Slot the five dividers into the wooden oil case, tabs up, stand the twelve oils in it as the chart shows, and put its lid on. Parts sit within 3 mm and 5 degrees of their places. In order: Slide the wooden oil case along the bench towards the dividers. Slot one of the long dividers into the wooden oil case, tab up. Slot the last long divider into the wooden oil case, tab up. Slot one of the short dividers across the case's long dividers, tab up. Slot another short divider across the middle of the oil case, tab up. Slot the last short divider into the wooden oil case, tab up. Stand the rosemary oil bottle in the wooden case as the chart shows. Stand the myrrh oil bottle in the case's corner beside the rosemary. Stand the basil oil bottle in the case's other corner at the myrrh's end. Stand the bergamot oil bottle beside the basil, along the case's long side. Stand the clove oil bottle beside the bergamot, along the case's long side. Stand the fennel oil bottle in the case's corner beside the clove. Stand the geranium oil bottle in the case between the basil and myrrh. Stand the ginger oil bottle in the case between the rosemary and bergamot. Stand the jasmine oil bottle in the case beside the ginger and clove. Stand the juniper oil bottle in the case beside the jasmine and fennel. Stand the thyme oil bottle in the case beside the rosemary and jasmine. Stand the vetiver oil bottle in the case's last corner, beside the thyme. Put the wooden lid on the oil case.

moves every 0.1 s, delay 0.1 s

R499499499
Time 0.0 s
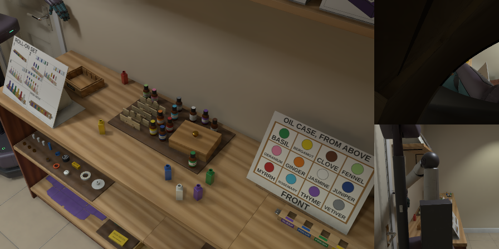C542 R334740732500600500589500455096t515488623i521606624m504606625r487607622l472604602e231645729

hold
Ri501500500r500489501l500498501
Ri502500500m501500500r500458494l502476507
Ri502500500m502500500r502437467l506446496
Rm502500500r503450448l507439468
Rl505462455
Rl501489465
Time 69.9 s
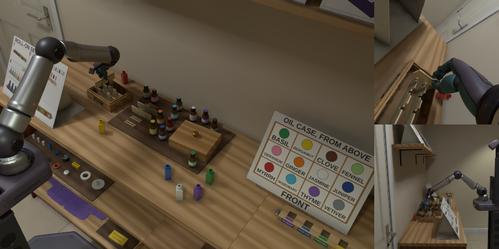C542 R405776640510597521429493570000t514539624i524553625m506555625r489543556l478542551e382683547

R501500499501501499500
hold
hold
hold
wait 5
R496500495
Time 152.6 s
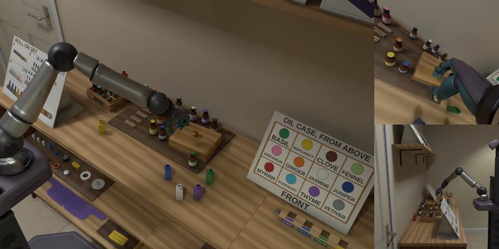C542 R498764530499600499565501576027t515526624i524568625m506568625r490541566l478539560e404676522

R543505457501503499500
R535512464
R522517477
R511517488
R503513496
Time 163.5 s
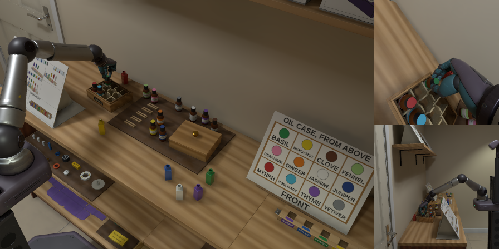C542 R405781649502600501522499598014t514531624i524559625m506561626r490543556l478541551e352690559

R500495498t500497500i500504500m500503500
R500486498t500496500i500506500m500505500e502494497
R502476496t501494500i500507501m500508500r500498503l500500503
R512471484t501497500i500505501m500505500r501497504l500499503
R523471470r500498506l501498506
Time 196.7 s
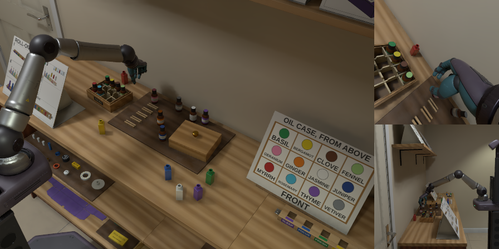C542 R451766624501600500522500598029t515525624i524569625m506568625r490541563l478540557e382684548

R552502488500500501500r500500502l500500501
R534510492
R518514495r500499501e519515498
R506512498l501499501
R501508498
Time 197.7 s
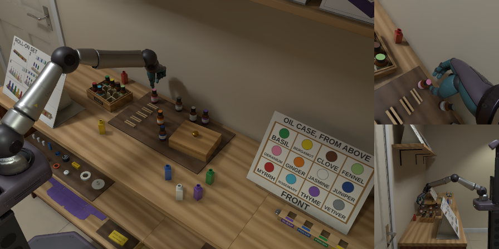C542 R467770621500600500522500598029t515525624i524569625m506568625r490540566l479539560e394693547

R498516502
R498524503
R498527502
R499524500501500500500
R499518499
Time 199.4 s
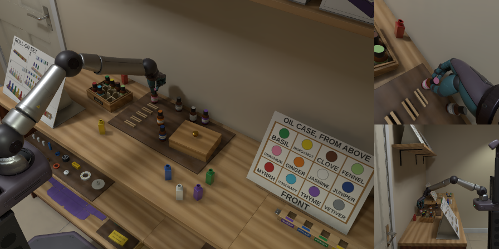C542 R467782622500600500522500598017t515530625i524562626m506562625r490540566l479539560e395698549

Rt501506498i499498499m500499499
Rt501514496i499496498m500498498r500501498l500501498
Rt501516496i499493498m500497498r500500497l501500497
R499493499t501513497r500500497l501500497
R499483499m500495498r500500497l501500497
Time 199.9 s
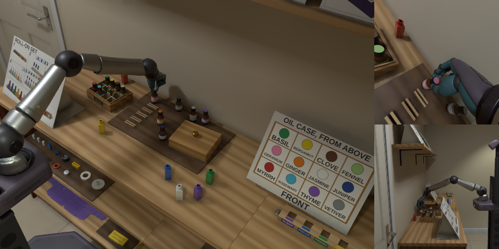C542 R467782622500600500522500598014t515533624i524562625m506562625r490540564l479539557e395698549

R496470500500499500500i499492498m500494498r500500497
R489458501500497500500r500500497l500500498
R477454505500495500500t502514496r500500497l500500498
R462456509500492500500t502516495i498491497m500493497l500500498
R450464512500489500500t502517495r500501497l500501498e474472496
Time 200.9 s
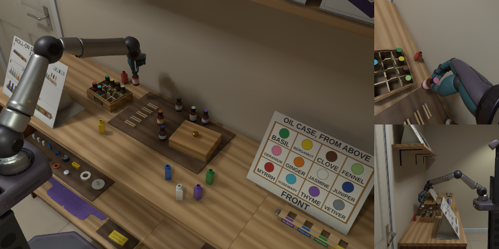C542 R439758630500600501500499600014t515533624i524561626m506561625r490541557l478541552e377679547

R437482515500486501500r500502499l500501499
R437482515500486501500
R437486515500486501500e479490497
R437490515500486500500
R444501514500487500500
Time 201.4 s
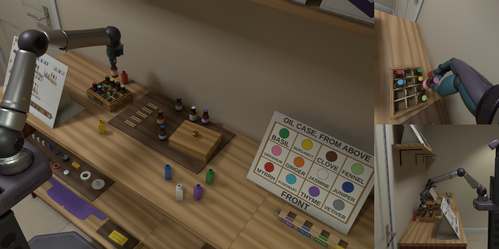C542 R413752637500600500481500598014t515533624i524561626m506561625r490543556l478542551e367674546

R456514510500490500500
R471523506
R485523502500497501500
R494517500
R499510499
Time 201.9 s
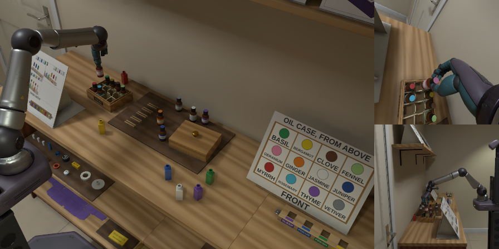C542 R399758641500600500470500595014t515533624i524561626m506561625r490543556l478542551e363676548

hold
hold
R500500498
hold
hold
hold
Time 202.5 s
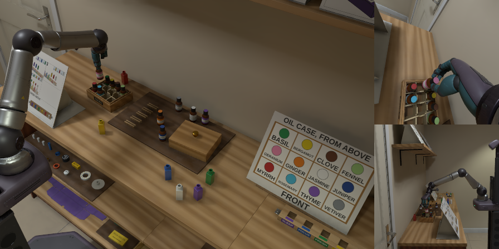C542 R399760641499600500470500595014t515533624i524561626m506561625r490543556l478542551e364676548

R500509498502500501500
R501519498502500502500
R501528498502500502500
R502529498
R501531498
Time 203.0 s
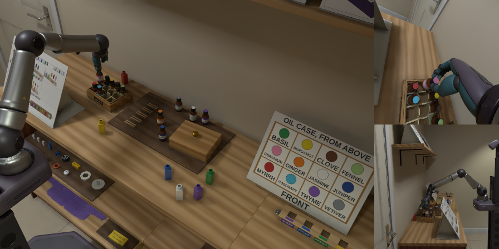C542 R399767641498600502470498595014t515533624i524561626m506561625r490543556l478542551e366678550

R500531498
R500530499
R500527499e509512506
R500520499
R501513498
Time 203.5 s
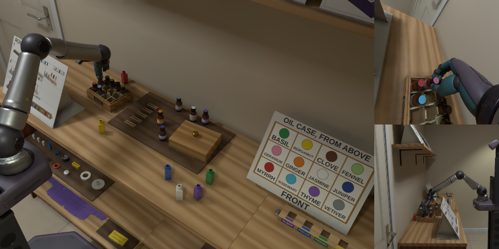C542 R399779641498600502470498595014t515533624i524561626m506561625r490543556l478542551e369683552

R500507498
hold
hold
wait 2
Rt501508498i499494498m500497499
R500497499t501500500i500499500m500499500
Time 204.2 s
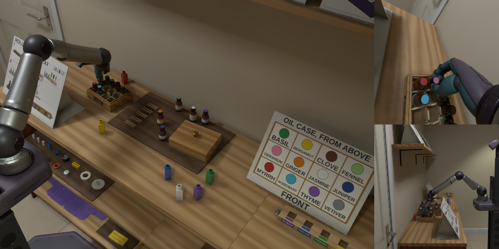C542 R399781641498600502470497595014t515533624i524561626m506561625r490543556l478542551e369684553

Rt500498500i500502500m500502500
R501495499t500496500i500505500m500504500
R501486498t500494500i500508500m500508500r500499502l500499501
R503476496i500506499r500497503l501497503
R515470487500501500500i500502499m500503500r500499505l500499504
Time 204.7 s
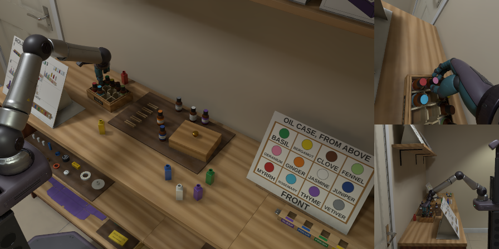C542 R399779641498600502470497595026t515527625i524568626m506567625r490542557l478541551e369682552

R531471475500503500500r500499503l500499503
R546477465500504499500t500500499r500500502l501499506
R553484459500505499500r500501504
R556490457499505499500r500501504
R557492456499505500500r500500502
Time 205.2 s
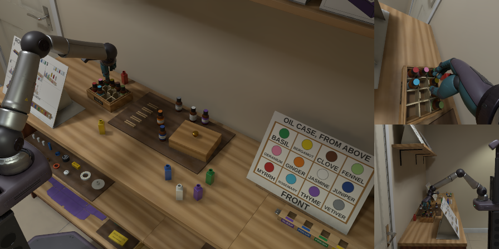C542 R413770630499600502474498597029t515525624i524569625m506569625r490541563l479539559e373676545

R557493456499506500500r500499501e526495484
R557493456500506500500r500499501
R557493455500506500500
R557493455500505500500r500499501
R557493456499505499500
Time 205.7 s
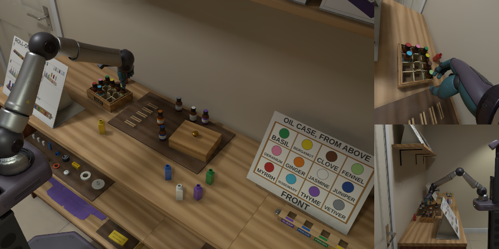C542 R436767612499600502482498598029t515525624i524569625m506569625r490541565l479539559e383674539

R557493456499505499500r500500501
R557493456499505499500
R557493456500505500500
R558494456500506500500
R556496457500506500500e532512486
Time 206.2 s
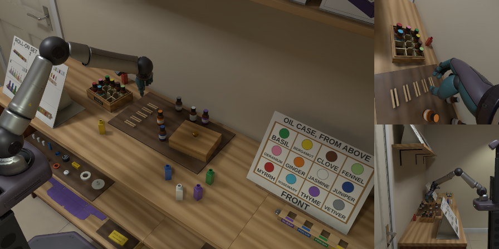C542 R459764595500600501489499599029t515525624i524569625m506569625r490540566l479539559e394677534

R550502461499505499500e531514487
R540509468499504499500
R526515479
R513517489
R504513496
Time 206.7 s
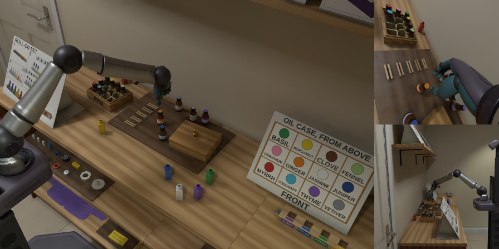C542 R477767581500600500495500600029t515525624i524569625m506569625r490540566l479539559e404682530

R500508498
R499504499
hold
hold
hold
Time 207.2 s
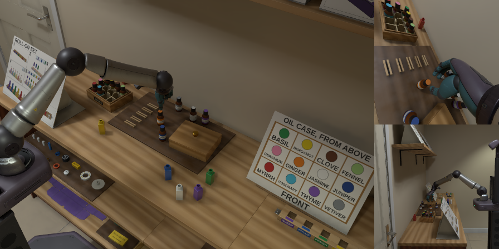C542 R477770581500600500495500600029t515525624i524569625m506569625r490540566l479539559e405683530

hold
R498507500
R496515501
R496524501
R497527501
R498524500
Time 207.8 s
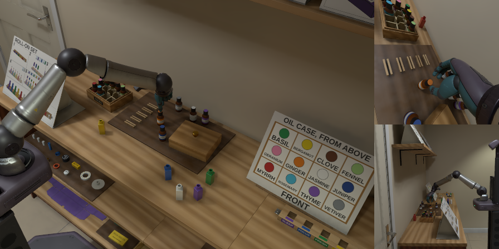C542 R476775581500600500495500600029t515525624i524569625m506569625r490540566l479539559e405686531

R499518499
R499510499
hold
hold
hold
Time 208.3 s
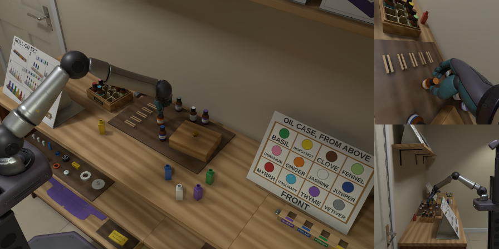C542 R476781581500600500495500600029t515525624i524569625m506569625r490540566l479539559e407688532

hold
Rt500503500i499496500m500495500
hold
Rt500503500i500496500m500495500
Rt500503500i500496500m500495500
Rm500495500
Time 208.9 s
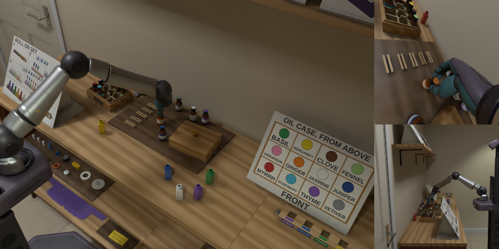C542 R476782581500600500495500600020t515529624i524564625m506563625r490540566l479539559e407688532

Rt500503500i500496500m500495500
Rt500498500i500496500m501500500
Ri500496500
Rt500506499i500499500m500497499r500500499
Rt501513497i499498499m499494498r500500497l500500498
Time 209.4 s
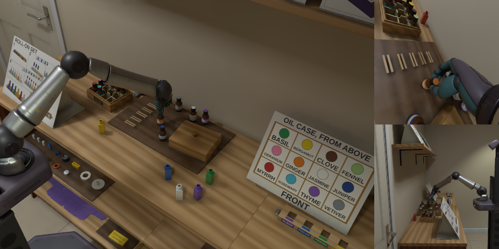C542 R476781581500600500495500600017t515528624i524560625m507560625r490540566l479539559e407688532

R499494499t501510498i499500499m500496498l501500497
R499484499i499497498m500495498r500500497
R494473503t501509497i499495498r500500497l501501497
R484465510t500510497m500494497r500500497
R471465519t501511497i499494498m500493497r500500497l500500498
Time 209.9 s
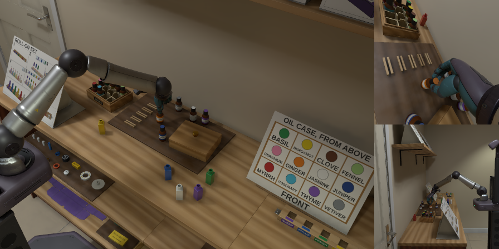C542 R475775582501600500495500600015t516531624i523561625m506560625r490540561l479540555e404684532

R459471528t501513496r500500497l500500498
R452478534500500501500t501515496i499493498m499492497l500500498e467478507
R448482537r500501498l500501498
R447484538
R446484539r499501498l500501499
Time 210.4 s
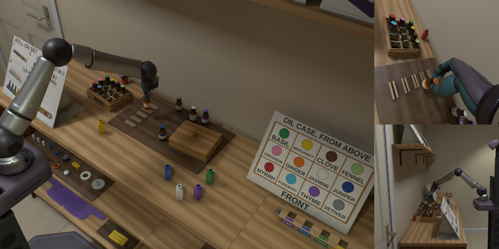C542 R457766596500600500495500600014t516531624i524561625m506559625r491541558l479540552e390675535

R445485538
R446485538
R446485538r500502499l500501499
R446485538
R446484538e469493505
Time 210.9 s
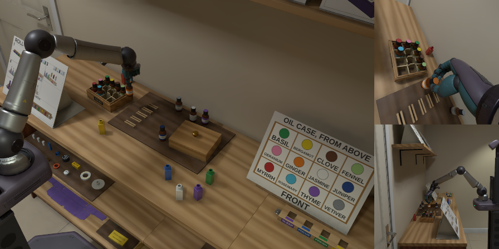C542 R435760613500600500495500600014t516531624i524561625m506559625r490543556l478542551e376670538

R446484537e470494505
R446485537e471497505
R447486538e471499507
R451491535
R458500529
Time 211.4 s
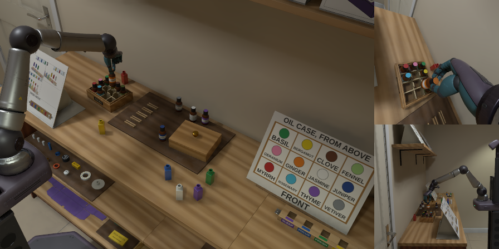C542 R414755629500600500495500600014t516531624i524561625m506559625r490543556l478542551e364669541

R470508520
R483513511
R493513504t500514495
R498509500501500500500
R500505499
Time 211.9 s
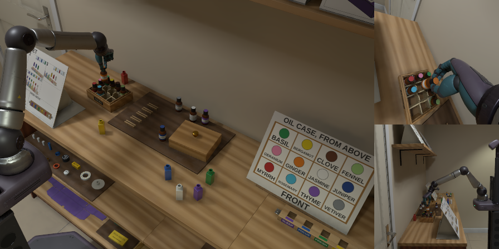C542 R406759634500600500495500600014t515531624i524561625m506559625r490543556l478542551e360671544

hold
hold
hold
hold
R501509499500500498500
R501520500501500497500
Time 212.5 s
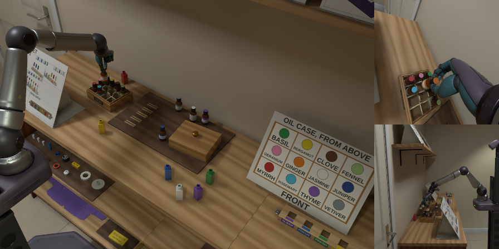C542 R406760634500600501495499600014t515531623i524561625m506559625r490543556l478542551e361671544

R501528500
R501530499
R501531498
R500532498
R500531499
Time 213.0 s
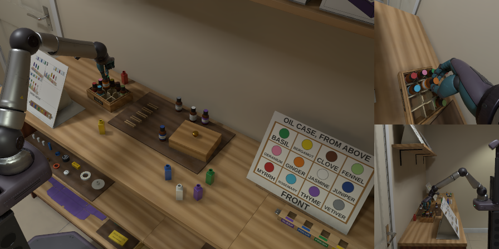C542 R406773635502600501495499600014t515531623i524561625m506559625r490543556l478542551e363675548

R500527499
R500520499
R500513498e506506503
R500507498e505504502
Re503502501
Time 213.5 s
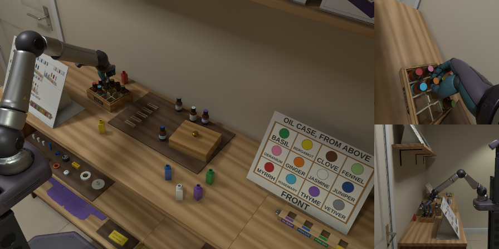C542 R406781635502600501495499600014t515531623i524561625m506559625r490543556l478542551e365679550

hold
hold
Rt500510497i499494498m500494497
R500498499t500504499i500498499m500498499
Rt500499500i500501500m500501500
R500495499t500497500i500504500m500503500
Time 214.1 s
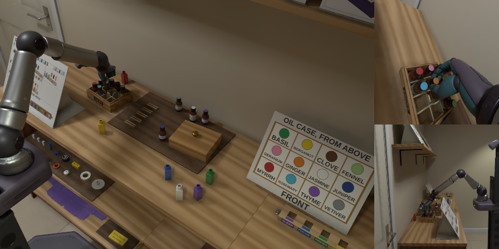C542 R407781635502600501495499600015t515530624i524561625m506560625r490543556l478542551e366679550

R500486498t500495500i500505500m500505500
R503476497500501500500
R517471491501503500500t500499500i500503500m500506500r500499502l500499501
R533472483502505500500r500498504l500498504
R549478476503507499500t500500501r500499503l500499503e520490485
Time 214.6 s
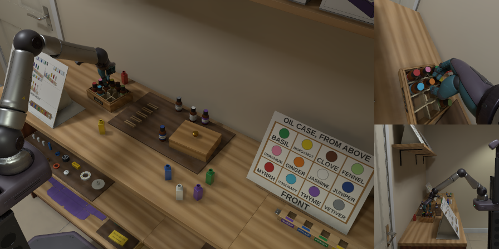C542 R409774634503600502497498600026t515526624i524567625m506567625r490542557l478541551e365675547

R558486471504508500500i500501501r500499506l501499505
R561491470504508500500
R563493469504508500500r500500504l500500503
R563494469505509499500r500500502l500500502
R563494469505509499500r500500502l500500502
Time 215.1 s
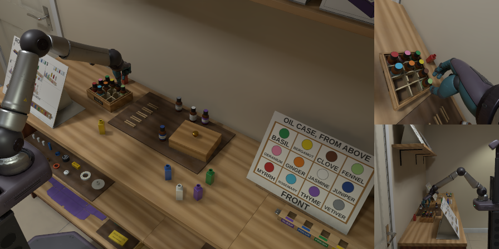C542 R432769623504600506508493599028t515526625i524568626m506568625r490541564l478540557e376673541

R563495469505509499500
R563494469504509500500
R563495469504509500500e532508489
R563494469504509499500
R563494469505509499500l501499501
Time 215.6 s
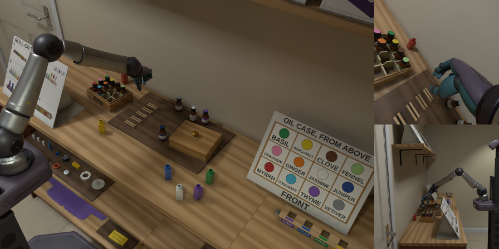C542 R458767611505599512520487597028t515526625i524568626m506568625r490541565l478540559e388676537

R562495469505509499500
R563495469505509499500
R562495469505509500500
R563494469505509500500
R562495469504509499500
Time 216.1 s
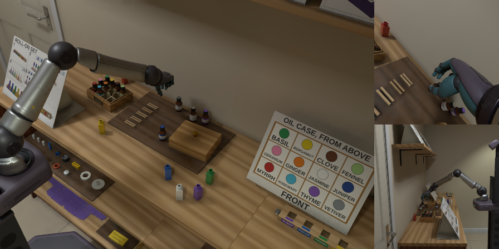C542 R483765598508598518532481593028t515526625i524568626m506568625r490541566l479539560e401682533

R562495469504509499500
R560497470504509499500
R553504473504508499500
R543511478504506499500
R527516486
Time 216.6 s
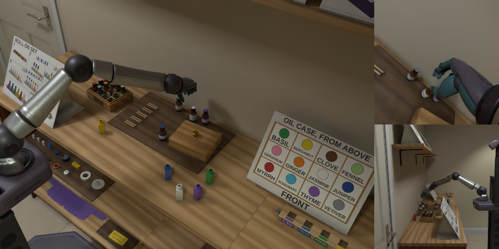C542 R508765586511597522543476587028t515526625i524568626m506568625r490541566l479539560e414693528

R513516493e514515493
R504512498
R500507499500501500500
R499504500
hold
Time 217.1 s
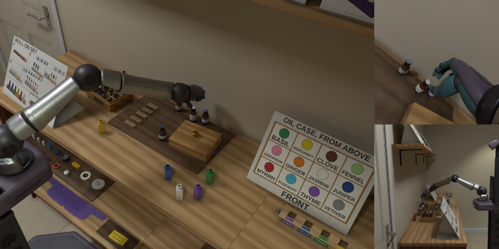C542 R513770584512597523545474586028t515526625i524568626m506568625r490541566l479539560e417697526

hold
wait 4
R498499500
hold
hold
hold
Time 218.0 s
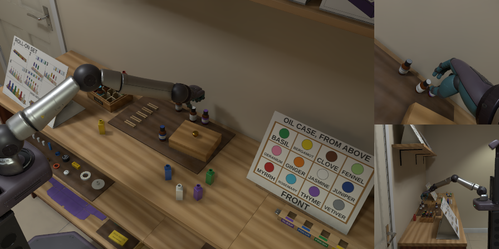C542 R513771584512597523545474585028t515526625i524568626m506568625r490541566l479539560e417697526

R499499499
hold
R499499500
R501504506
R502510511
R502519511
R501525507
R500524503
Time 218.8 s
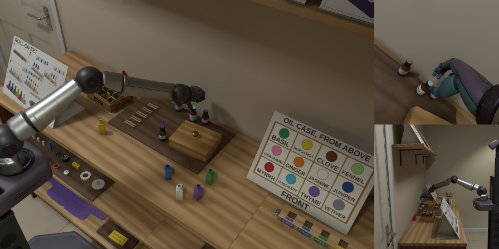C542 R513776588512597523545474586028t515526625i524568626m506568625r490541566l479539560e419702528

R499519501
R499511500
hold
hold
hold
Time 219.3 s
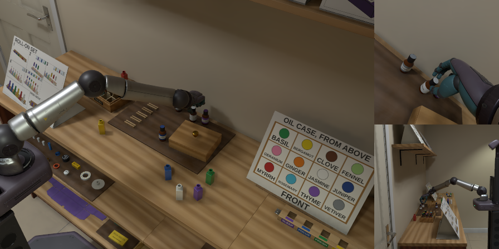C542 R514781588512597523545474585028t515526625i524568626m506568625r490541566l479539560e420705528

hold
Rt500506500i500493500m500495500
hold
Rt500506500i500493500m500495500
Ri500493500m500495500
Rt500501499i500498499m500495500
Rt501505498i499496498m500499499
